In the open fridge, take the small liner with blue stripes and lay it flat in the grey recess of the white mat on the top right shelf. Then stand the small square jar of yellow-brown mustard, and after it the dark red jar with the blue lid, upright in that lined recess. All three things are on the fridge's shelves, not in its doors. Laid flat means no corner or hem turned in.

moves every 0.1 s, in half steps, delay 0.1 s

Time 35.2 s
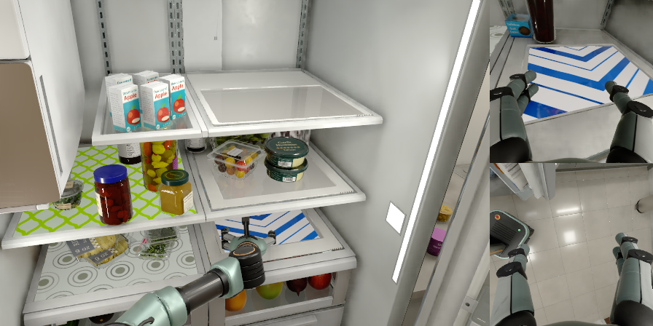C527 R701640260515592537597479512126t500425646i512574647m488574647e661639187 L508664451503537593600493499104t500561646i512440647m488440647e454636337

L503514503496508501500
L504514501496514499500
L506514500497516499500
L508512498499516496500
L508512498499514496500m500503501
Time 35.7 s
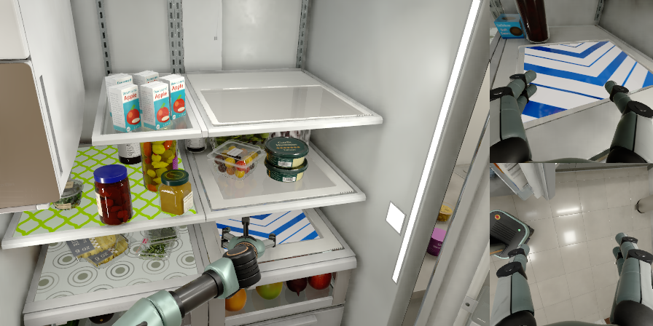C527 R701640260515592537597479512126t500425646i512574647m488574647e661639187 L509664451510538592599497490106t500561646i512440647m488437646e451640337

L506512500m500504501
Lm500505501
Lm500506501
hold
L503510501m500507502
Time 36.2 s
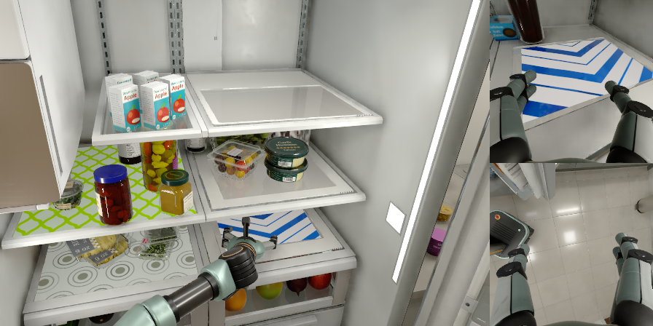C527 R701640260515592537597479512126t500425646i512574647m488574647e661639187 L510664450514538592599498485105t500561646i512440647m488438646e449645338

L506510500496506495500
L513510500496510495500m500507502
L515512501498512494500
L517512501499510496500
L520512502497510497500
L522512503496508495500m500507502
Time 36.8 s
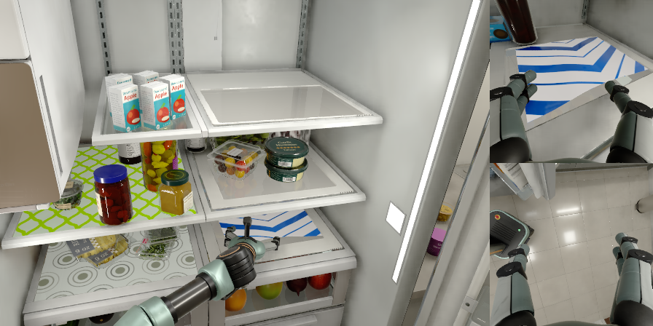C527 R701640260515592537597479512126t500425646i512574647m488574647e661639187 L512664450520538590598499479105t500561646i512440647m488438646e448646338

L523510505498506494500
L521510506498506494500m500508502
L521510508m500508501
L523510507
L523512505496502495500
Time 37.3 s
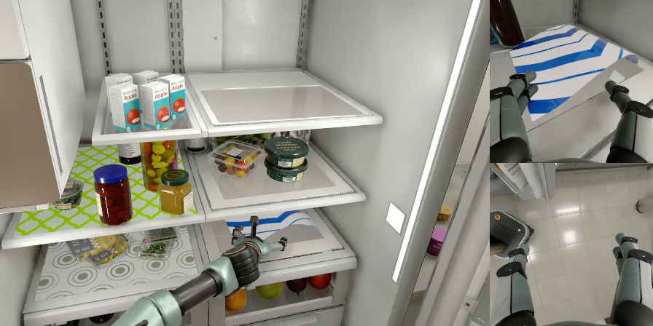C527 R701640260515592537597479512126t500425646i512574647m488574647e661639187 L517665451524538589597499474104t500561646i512440647m488440647e452639338

L520512504
L514510504
Lm500505501
hold
Lm500504501
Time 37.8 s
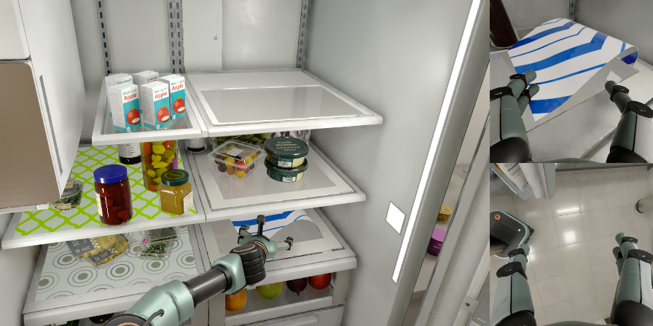C527 R701640260515592537597479512126t500425646i512574647m488574647e661639187 L521665452525538589596499474104t500561646i512440647m488441647e457633338

hold
L501512504499496496500
L504512505501490496500m500503501
L504514507503484497500
L505514509505482496500m500502501
L505514509507482496500
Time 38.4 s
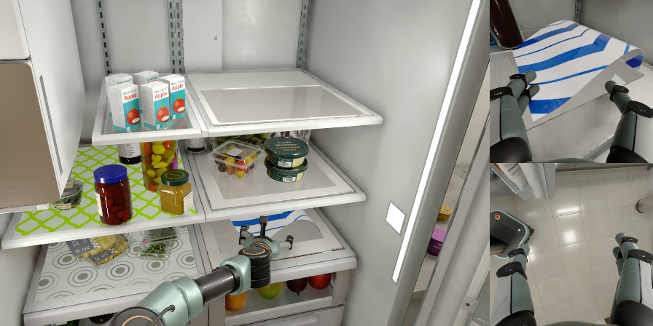C527 R701640260515592537597479512126t500425646i512574647m488574647e661639187 L521665453517535592598501482103t500561646i512440647m488442647e461629339

L504514511507480496500m500501501
L503514516510472499500
L504512520514466504500m500501500
L503500516511480515500m500499500
L497486509507498527500
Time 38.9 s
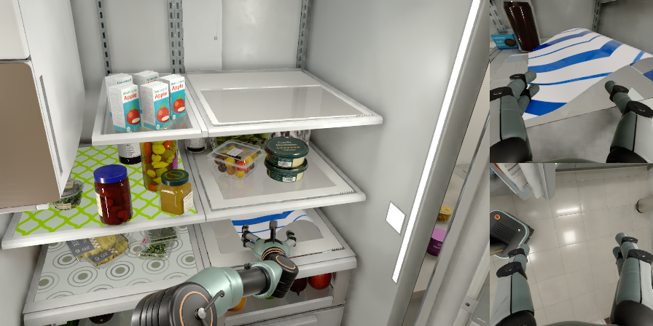C527 R701641260515592537597479512126t500425646i512574647m488574647e661639187 L522666456494525597600506504104t500561646i512440647m488441647e478618342

L491478505504504524500
L490482501503504516500m500501500
L496490499501502508500
L499496498m500499500
hold
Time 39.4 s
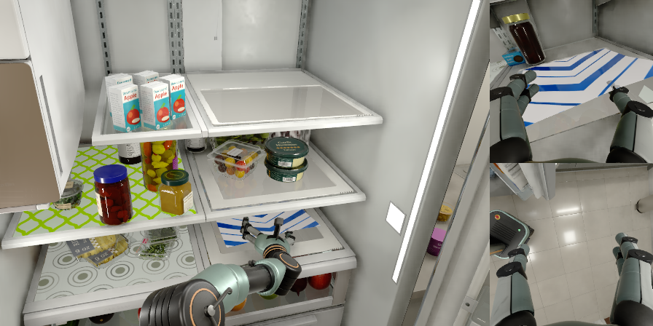C527 R701640260515592537597479512126t500425646i512574647m488574647e661639187 L521663457493522597598522502104t500561646i512440647m488441647e481617343

hold
hold
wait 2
L499496496
hold
hold
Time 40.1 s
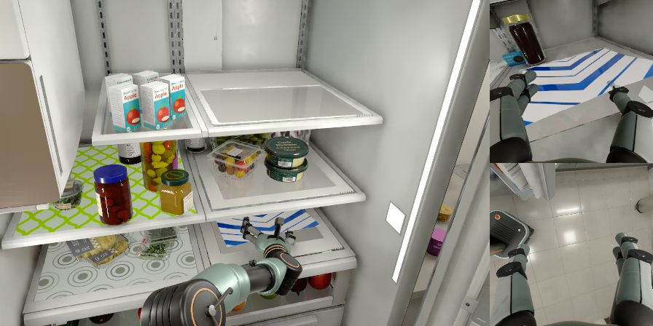C527 R701640260515592537597479512126t500425646i512574647m488574647e661639187 L521662457492522597598522502104t500561646i512440647m488440647e482617342

hold
L496496499502504506500t500496500i500504500m500503500
L494494500501508515500t500491500i500509500m500508500
L490490501500514527500t500488500i500511500m500511500
L485486501499520536500i500511500m500511500
L484482501500524544500t500494500i500512500m500511500
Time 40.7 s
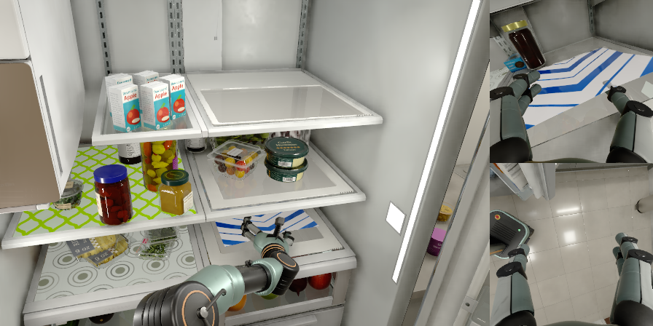C527 R701640260515592537597479512126t500425646i512574647m488574647e661639187 L520661457495521598595532498090t500554646i512447647m488446647e478618342

L482480502501524548500t500496500i500512500m500511500
L484482501501524548500t500495500i500512500m500511500
L485482501499526549500t500501500i500505500m500504500
L490484501501526548500t500499500i500505500m500505500
L496486499503526547500t500498500i500505500m500505500
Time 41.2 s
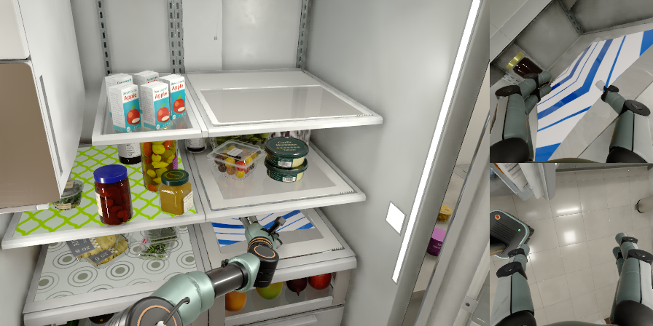C527 R701640260515592537597479512126t500425646i512574647m488574647e661639187 L517657458508522597571567479067t500547646i512463647m488461647e465626340

L503492497506526551500t500495500
L509494495508526550500t500495500i500505500m500505500
L511496494509526547500t500495500i500505500m500506500
L511494494509524547500t500495500i500505500m500506500
L511494494509524546500t500495500i500506500m500506500
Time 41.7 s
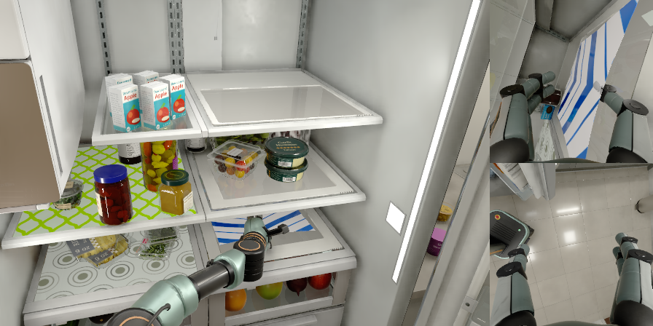C527 R701640261515592537597479512126t500425646i512574647m488574647e661639187 L518655458520523595531591472057t500543646i512469647m488467647e459631339

L511494496507522542500t500495500i500506500m500506500
L508496498506518532500t500495500i500506500m500506500
L503498497505512522500t500495500i500506500m500506500
L501498497t500495500i500506500m500506500
Lt500495500i500506500m500506500
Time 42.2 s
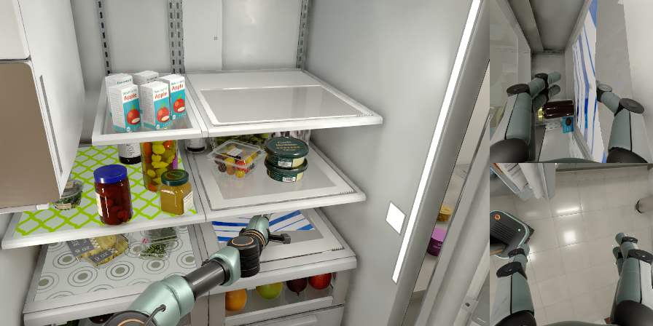C527 R701640261515592537597479512126t500425646i512574647m488574647e661639187 L521655457528525593496597475042t500536646i512477647m488476647e458632339

Lt500494500i500506500m500506500
Lt500494500i500506500m500506500
Lt500494500i500506500m500506500
Lt500494500i500506500m500507500
Lt500494500i500506500m500507500
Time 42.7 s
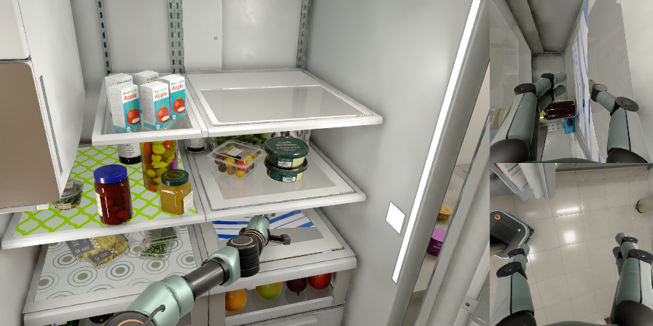C527 R701640260515592537597479512126t500425646i512574647m488574647e661639187 L521655457529525593495597476026t500528646i512486647m488484647e458632339

Lt500494499i500506499m500507499
Lt500494499i500506499m500507499
Lt500494500i500506500m500506500
Lt500495500m500505500
Lt500495500i500505500m500505500
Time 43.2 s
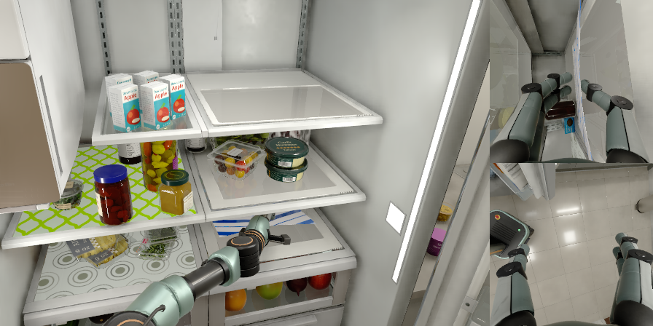C527 R701640260515592537597479512126t500425646i512574647m488574647e661639187 L521655457529525593495597476008t500520645i512494646m488494647e458632339

Lt500495500i500505500m500505500
Lt500495500
Lt500495500
Lt500494499
Lt500493499m500501499
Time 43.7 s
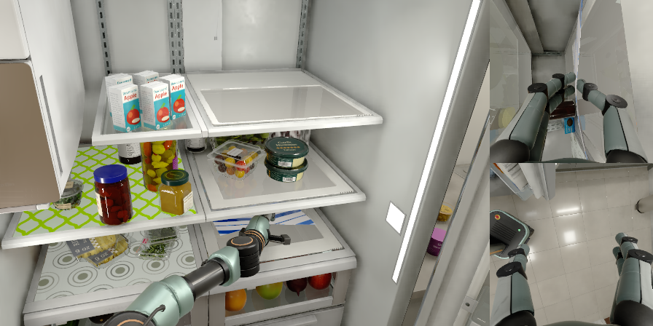C527 R701640260515592537597479512126t500425646i512574647m488574647e661639187 L521655457529525593495597476000t500514646i512499647m488499648e458632339

Lt500497499i500502499m500502499
Lt500493497i500505497m500505497
Lt500489495i500508496m500509496
Lt500487494i500510495m500511495
hold
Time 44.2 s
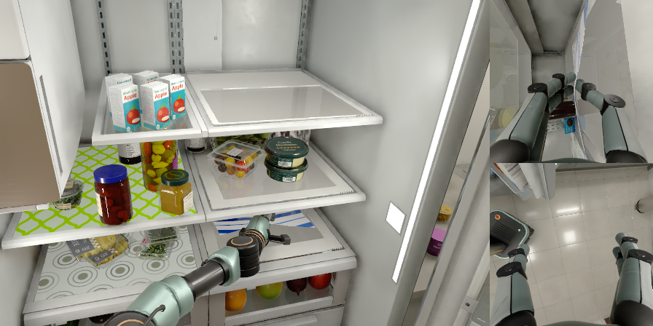C527 R701640260515592537597479512126t500425646i512574647m488574647e661639187 L521655457529525593495597476000t500512646i512499647m488498647e458632339

L499496496
L501490489506500498500
L503484478513500496500
L510476461521500493500
L517470444525500494500
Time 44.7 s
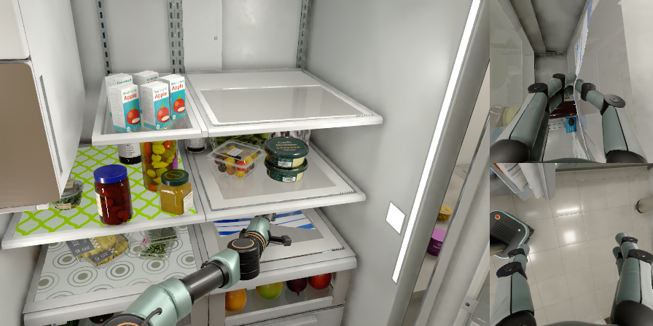C527 R701640260515592537597479512126t500425646i512574647m488574647e661639187 L521653455529521593496598479000t500512646i512500647m488499647e456634338

L526472424518500496500
L535478409508502498500
L537480395500502500500
L536480390496502501500
L528474386492502502500
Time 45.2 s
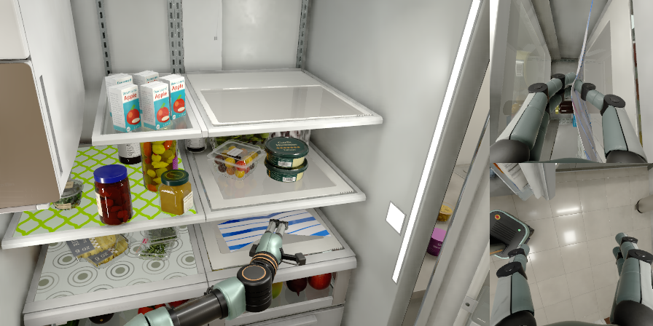C527 R701640261515592537597479512126t500425646i512574647m488574647e661639187 L528647436530509595499600491000t500512646i512500647m488499647e446647335

L520468386489504504500
L510462389485502505500
L503458387481502506500
L501458394481502506500
L500462403483504506500
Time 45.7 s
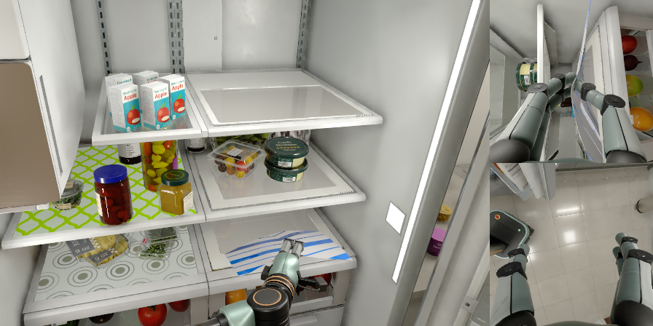C527 R701640261515592537597479512126t500425646i512574647m488574647e661639187 L533640407531520593495598480000t500512646i512500647m488499647e445634315

L501472432489502504500
L499480458492502501500
L500490481
hold
hold
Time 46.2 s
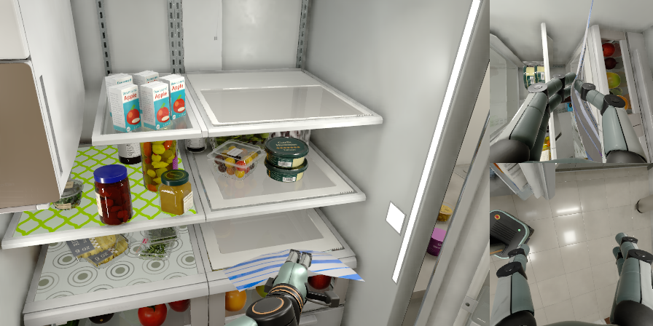C527 R701640260515592537597479512126t500425646i512574647m488574647e661639187 L533634391532530590492595471000t500512646i512500647m488499647e452623290

hold
L498498501
hold
hold
hold
